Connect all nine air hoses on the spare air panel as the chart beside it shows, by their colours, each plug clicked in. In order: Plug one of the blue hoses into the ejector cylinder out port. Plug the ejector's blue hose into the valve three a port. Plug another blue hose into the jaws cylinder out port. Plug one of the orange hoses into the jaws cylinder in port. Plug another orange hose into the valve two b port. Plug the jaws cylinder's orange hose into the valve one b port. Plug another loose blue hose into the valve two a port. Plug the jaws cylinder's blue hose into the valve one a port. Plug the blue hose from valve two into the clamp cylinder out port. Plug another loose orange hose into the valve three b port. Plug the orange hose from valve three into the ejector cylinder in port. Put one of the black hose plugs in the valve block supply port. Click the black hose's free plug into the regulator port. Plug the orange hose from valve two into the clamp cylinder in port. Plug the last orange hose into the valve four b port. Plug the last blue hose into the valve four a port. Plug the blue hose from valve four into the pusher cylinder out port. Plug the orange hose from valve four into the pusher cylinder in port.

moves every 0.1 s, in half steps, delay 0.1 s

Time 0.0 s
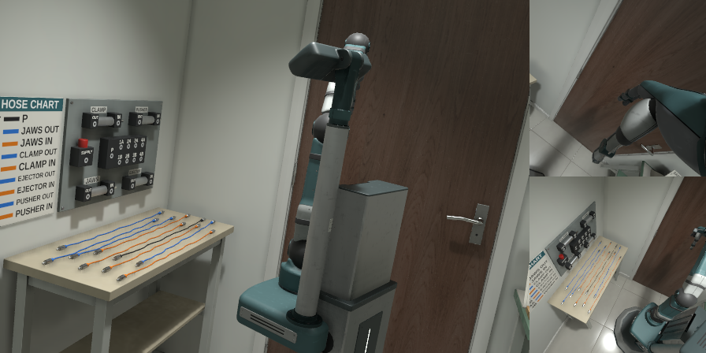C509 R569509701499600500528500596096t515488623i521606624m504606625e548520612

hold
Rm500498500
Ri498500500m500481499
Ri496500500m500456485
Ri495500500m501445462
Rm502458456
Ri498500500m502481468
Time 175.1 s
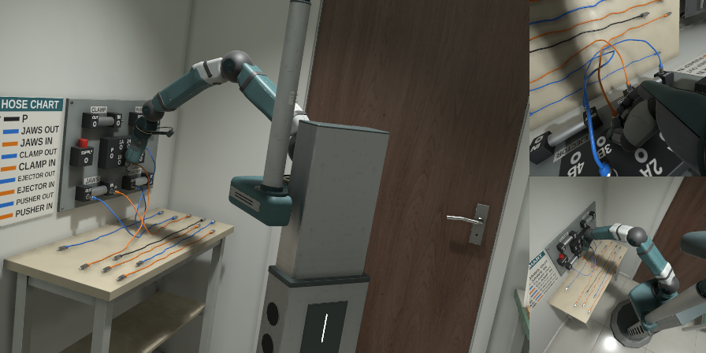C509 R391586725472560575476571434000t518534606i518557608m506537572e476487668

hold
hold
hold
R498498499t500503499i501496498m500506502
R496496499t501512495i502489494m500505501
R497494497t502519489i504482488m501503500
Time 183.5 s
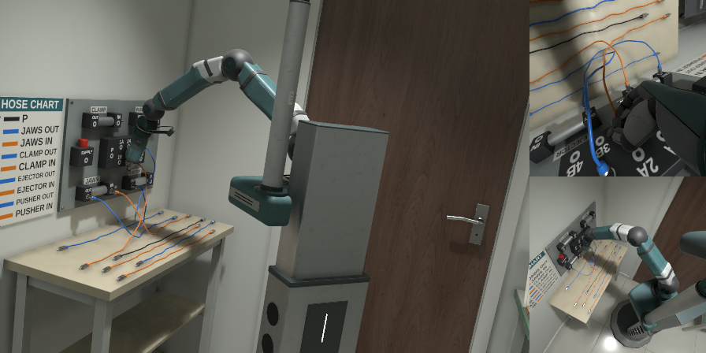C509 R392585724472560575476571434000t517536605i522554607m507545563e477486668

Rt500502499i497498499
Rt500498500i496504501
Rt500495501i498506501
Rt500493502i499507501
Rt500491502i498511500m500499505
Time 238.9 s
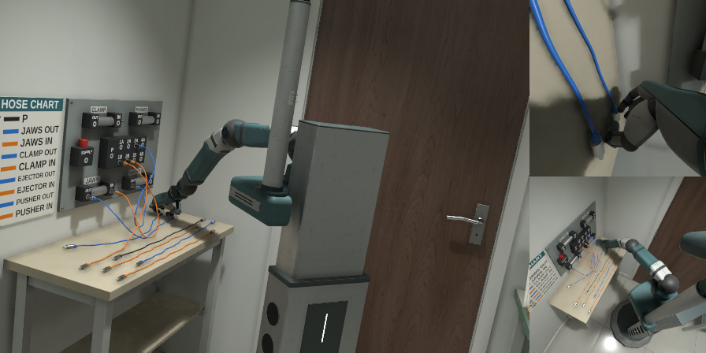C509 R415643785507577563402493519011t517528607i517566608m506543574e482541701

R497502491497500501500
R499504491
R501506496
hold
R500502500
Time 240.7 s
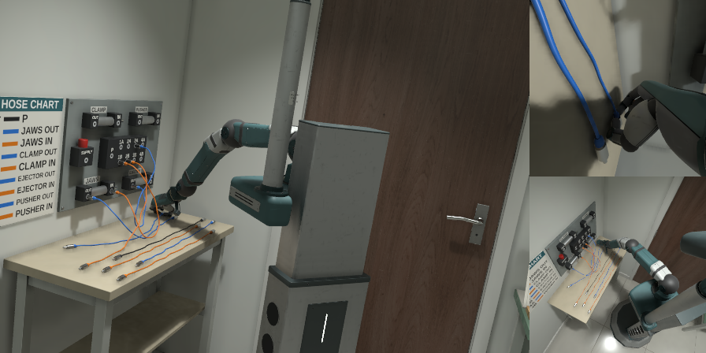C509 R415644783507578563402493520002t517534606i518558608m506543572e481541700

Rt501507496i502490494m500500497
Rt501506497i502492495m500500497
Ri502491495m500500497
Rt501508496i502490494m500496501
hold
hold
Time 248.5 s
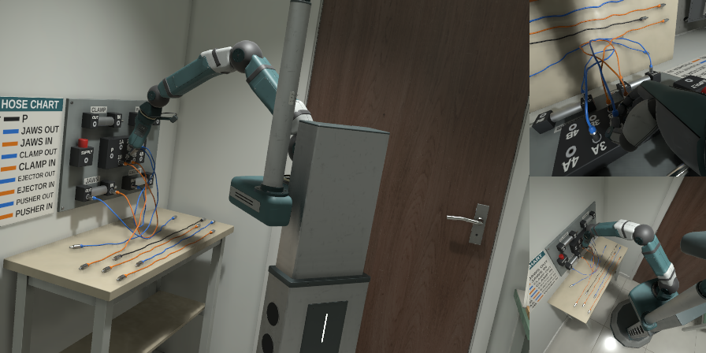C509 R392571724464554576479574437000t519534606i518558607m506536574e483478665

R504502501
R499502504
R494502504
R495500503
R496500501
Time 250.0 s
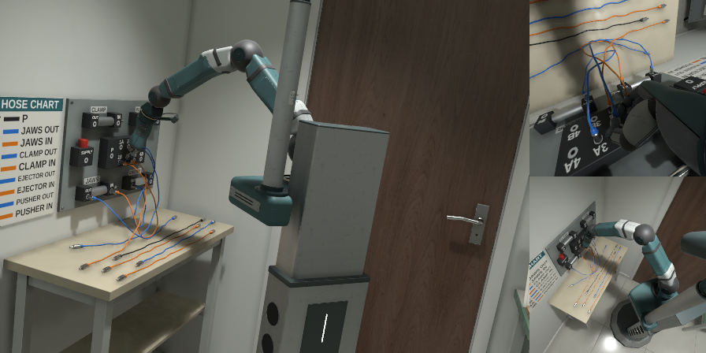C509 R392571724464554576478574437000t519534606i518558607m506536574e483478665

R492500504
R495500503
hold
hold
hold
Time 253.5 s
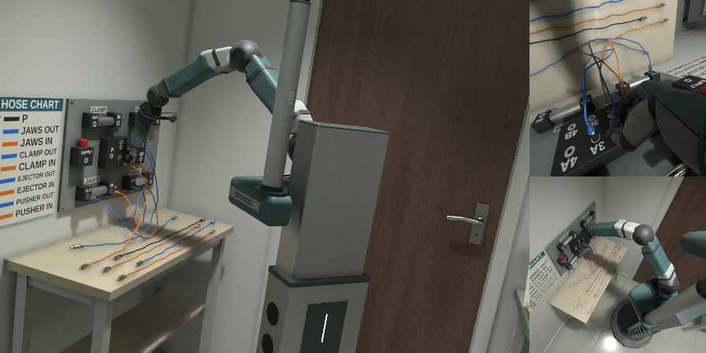C509 R391570724464554576479574436000t519534606i518558607m506536574e482479665

hold
hold
hold
R499500504t499504499i501497499m500508500
R497500503t500511495i502490495m500507499
R494500504t501519490i503484490m500504498
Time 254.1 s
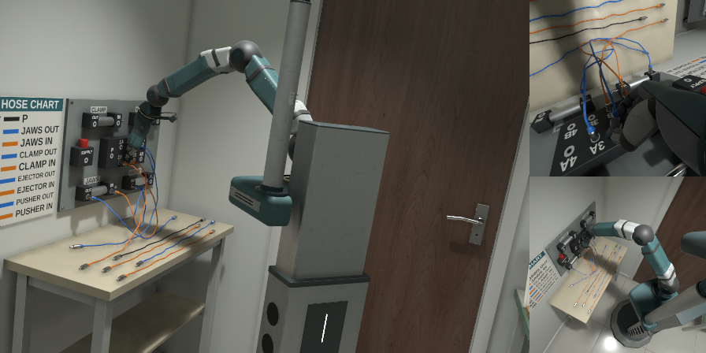C509 R391570724464554576479574437000t519534606i519558607m506537574e482479665

R492500506t502521487i504481487m500500497
R489500507m500500497
R487500506m500500497
R489500507t501521487m500500497
Rm500500497
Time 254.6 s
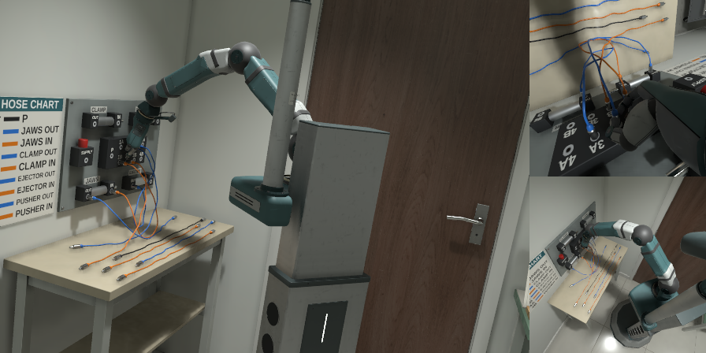C509 R390571724464555576479574436001t520534606i518558607m506542570e481480665

R496500505
R499500502m500500497
R501500503
hold
Rm500501498
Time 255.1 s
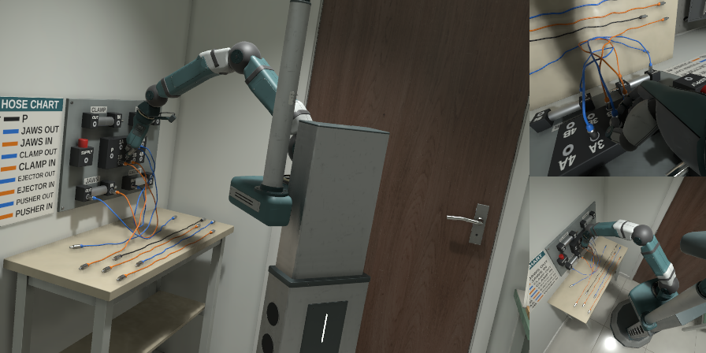C509 R390571724464554576479574437001t519534607i518558608m506542565e481480665

hold
Rt501517490i503485491m500501499
Rt500506497i501494497m500500501
Rt500499500i500501500m500499501
Rt500496501i499503500
hold
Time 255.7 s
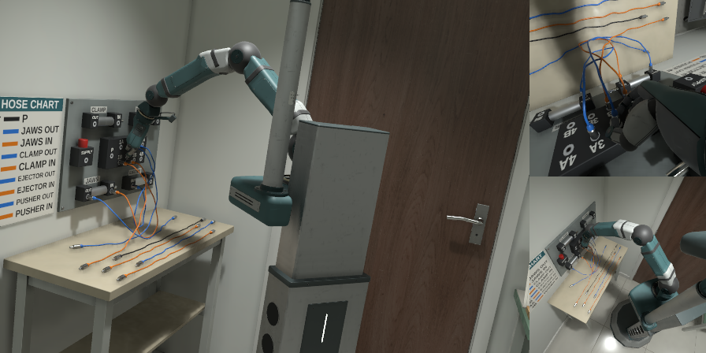C509 R390571724464554576479574437002t519534607i518559608m506542565e481480665

R500500500t500497500i500502500
Rt500500499i500502500m500500502
Rt499500499m500501506
Rm500500506
R507500498t499500500m500501506
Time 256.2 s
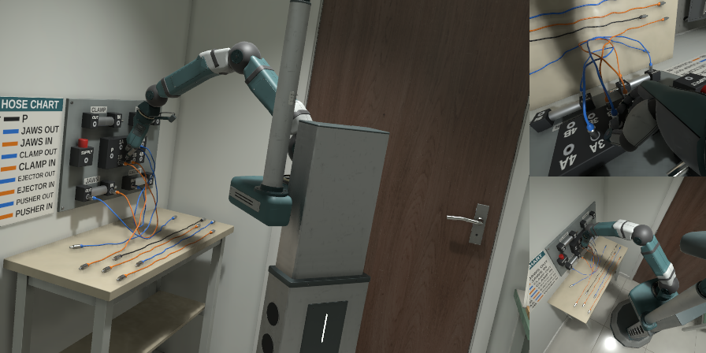C509 R390571724464554576478574437006t519531606i518562608m506542570e481480665

R512502496t499500500m500501504
R514500496
R512502496
R507502498
hold
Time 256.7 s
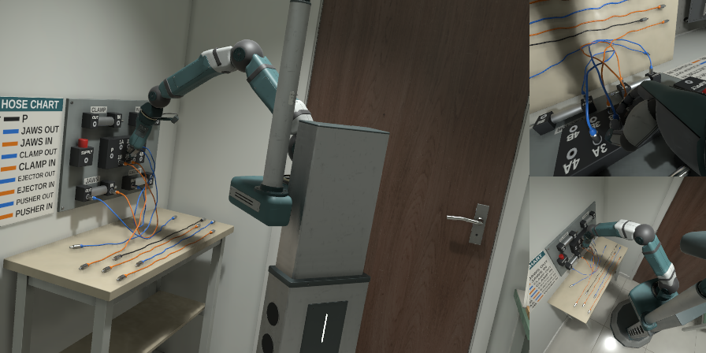C509 R392571723464554576478574437007t518531606i518563608m506543574e483478665

hold
R502500501t500505500i501495500
R504500501
Ri500495500
Rt500502500i500495500
Rt500498499i500498499
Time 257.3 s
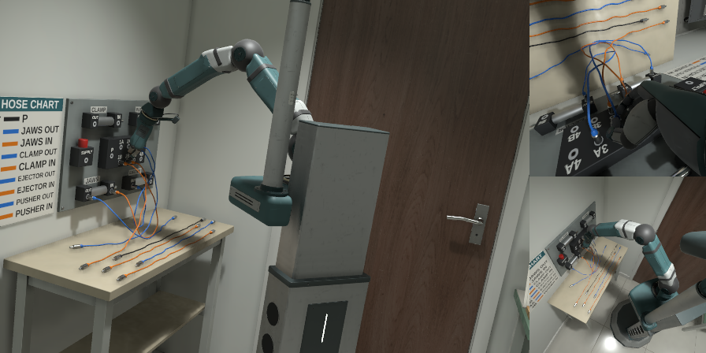C509 R393571724464554576478574437000t518535607i518558608m506543574e483478665

R498498499t500502497i501496497m500500498
R496498501t501507495i502493495m500500497
R493498502t501508496i501493496m500500497
R493496502t501509496i501492496m500500497
R493496502m500500497
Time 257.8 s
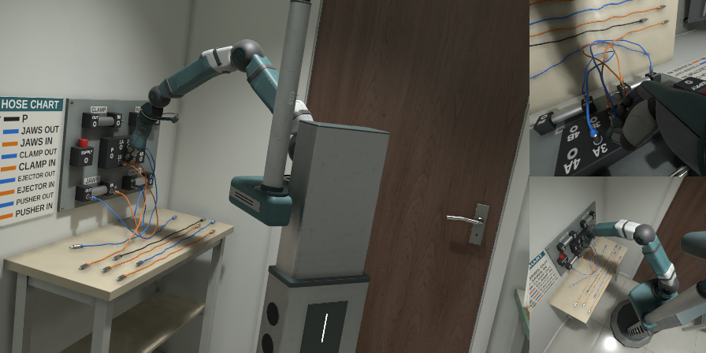C509 R393571723464554576479574437000t519535605i519557607m506543571e483478665

R492498504i502491496m500500497
Rm500500497
hold
Rt499509496m500500497
Rt500511495i501490495
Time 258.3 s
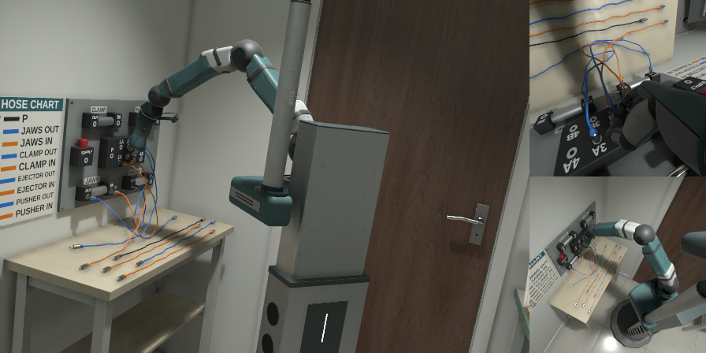C509 R392571723464554576479574437000t519535606i520556607m506543566e483478665

R490498505t500516491i502486491m500501498
R487498506t500517491i501485490m500501498
R485498508i502484490
R480498508i503484490m500501499
R480498510
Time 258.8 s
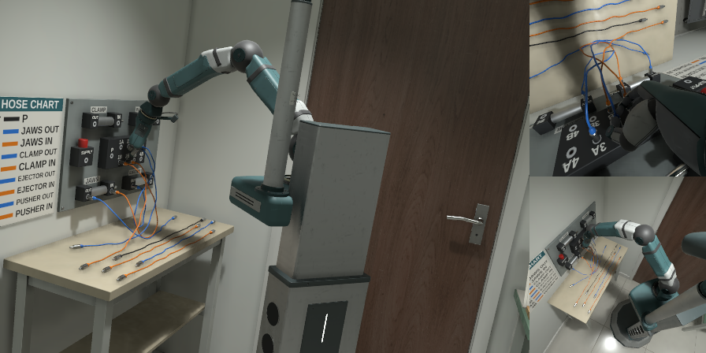C509 R392571723464555576479574436000t519535606i519556607m506544563e482479665

R482498511
R487496506
R492496506
R492496504
hold
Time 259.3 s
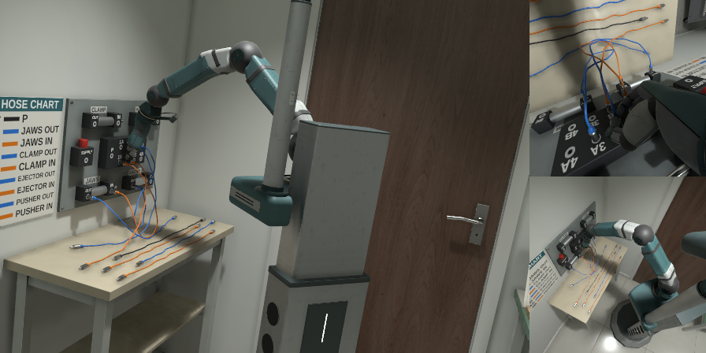C509 R391571724464555576479574436001t520535606i519556607m506545563e482479665

hold
R499496502t500516491i503486492
R506496500t500514492i503487493
R507498498t500513492i503488493
Rt500512493i502488493
Rt500511493i502489493
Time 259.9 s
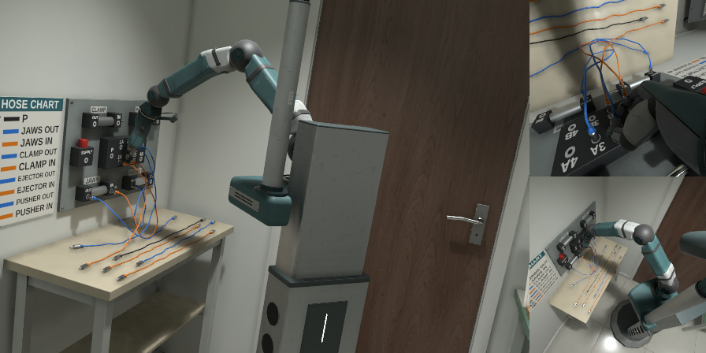C509 R391571724464554576479574437000t519535607i519556608m506545563e483478665

Rt500511494i502489494
hold
Ri496493496
Ri498492495
Ri499491495
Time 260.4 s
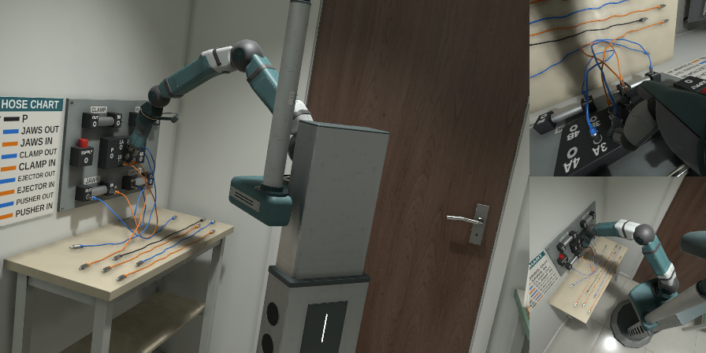C509 R392571724464554576478574437000t518536606i522554608m506545563e483478665

Rt501510495i499491494
Rt500507496i497495496m500500502
Rt500500499i495504499m500499506
Rt499493501i494512500m500499510
Rt500490502i497513500m500498508
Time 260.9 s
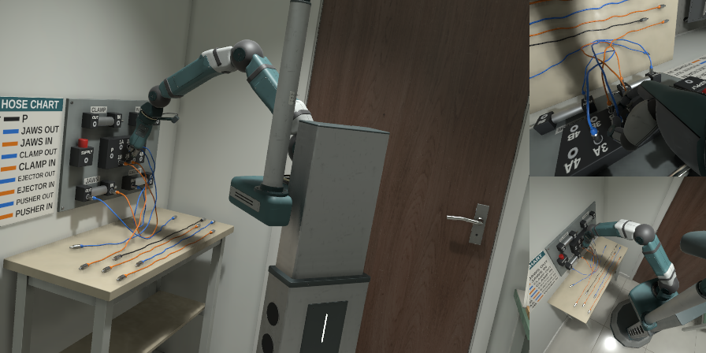C509 R392571724464554576478574437000t518536606i520557607m506544569e483478665

Rt500490503i498511501m500500506
Rt500496500i499504501
hold
Rt500501499
hold
hold
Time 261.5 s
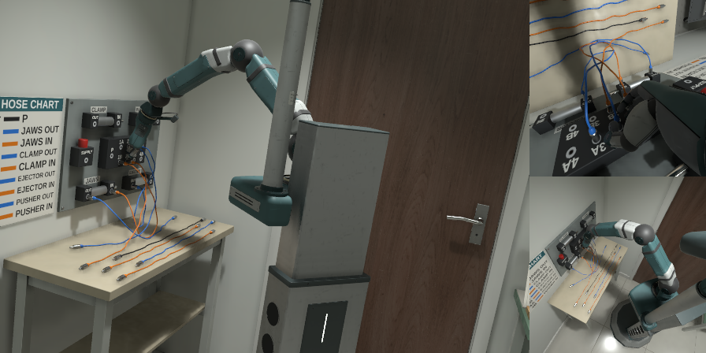C509 R392571723464554576479574437012t518528607i518566608m506544574e483478665

R504494493
R510488482500498500500
R525484475
R543486472
R565494471497506503500
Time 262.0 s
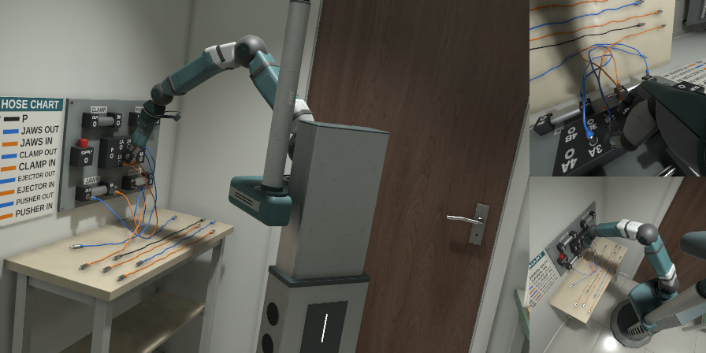C509 R397568719463554575479574436012t518528607i518566608m506544574e488473661

R585500474496514507500
R590508482494522511500
R588514489492530512500
R580520500491532514500
R575524508491532514500
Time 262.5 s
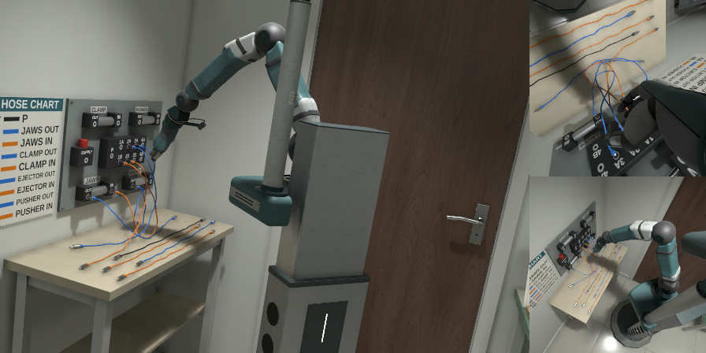C509 R421571714474555579457567440012t518528607i518566608m506544574e501463657

R571528515491532514500
R567530520491532514500
R561534527493532515500
R555536531493532515500
R549540536493534515500
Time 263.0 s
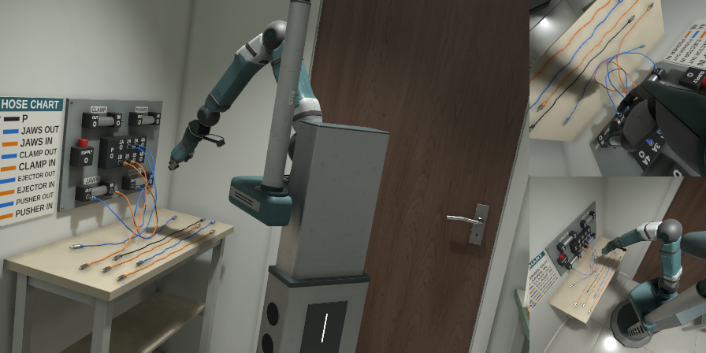C509 R439579720491559581432555452012t518528607i518566608m506544574e505462659

R544542540493534515500
R540544543493532515500
R535544546495532515500
R530548550494532517500
R522550554494532517500
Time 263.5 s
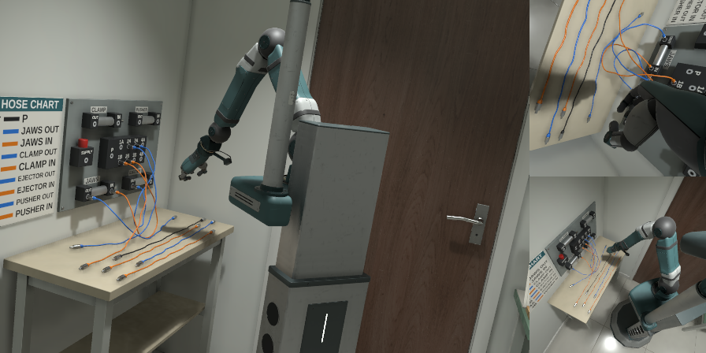C509 R449592732507564577412541474012t518528607i518566608m506544574e501468670

R515554556494530517500
R510556558496530520500
R500558561495530521500
R489560564495528521500
R476560564494526523500
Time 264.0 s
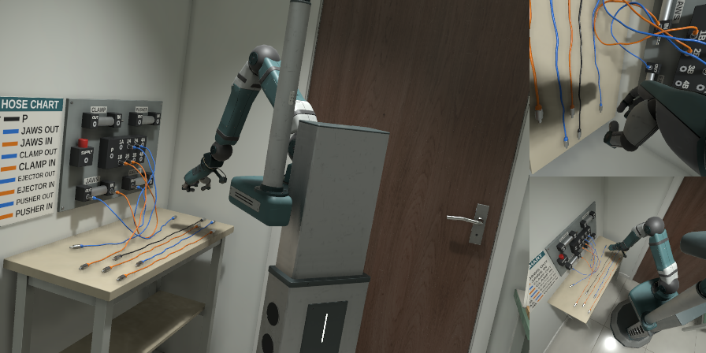C509 R451608748516571569403522499012t518528607i518566608m506544574e495483685

R466562563494526525500
R452560560494524525500
R440558558493522527500
R430552550494516525500
R427546543495512521500
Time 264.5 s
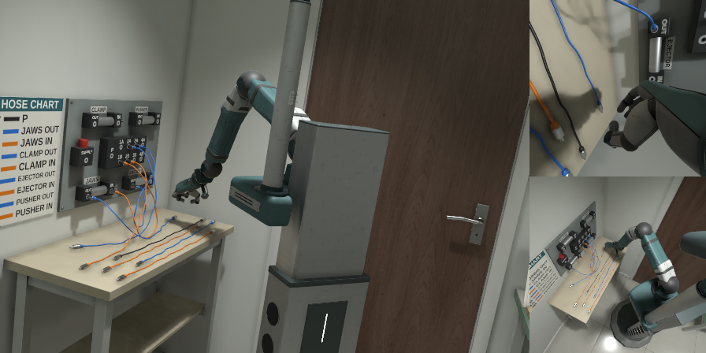C509 R438625764512579560402500520012t518528607i518566608m506544574e487504696

R435534529497506516500
R447524518499500508500
R466512508
hold
hold
